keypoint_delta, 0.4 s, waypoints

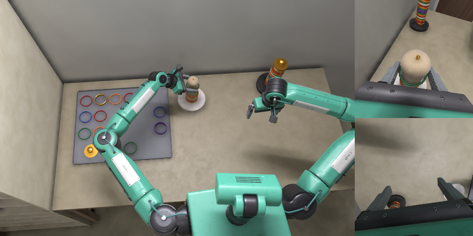R 359 1211 566, 0 100 0, -99 0 -15, 110. L 74 1350 792, 79 58 20, 24 1 -97, 65. Base. Camera 2281, 0 91 41, 100 0 0

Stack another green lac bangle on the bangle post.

R500500500 L500561499505500483494500519 B500500500
